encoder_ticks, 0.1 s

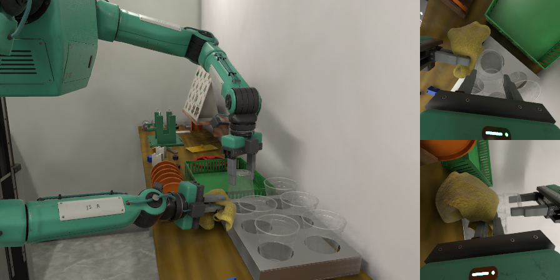R joints -18 4 -29 99 -54 -2 139, 464 6 81, 87 46 -17, 15 8 99, 12. L joints 78 20 -109 95 75 -67 24, 527 35 138, 1 -1 -100, 83 57 0, 59. Torso joints 817. Base. Camera 347 -817 452, 11 97 -23, 99 -11 0
1846,2095,1722,3176,1438,2026,3625,12,2935,2274,803,3126,2904,1280,2323,59,817,0,0,2048

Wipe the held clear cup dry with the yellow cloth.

1867,2131,1686,3198,1411,1979,3691,7,2933,2273,802,3123,2909,1280,2312,56,817,0,0,2048
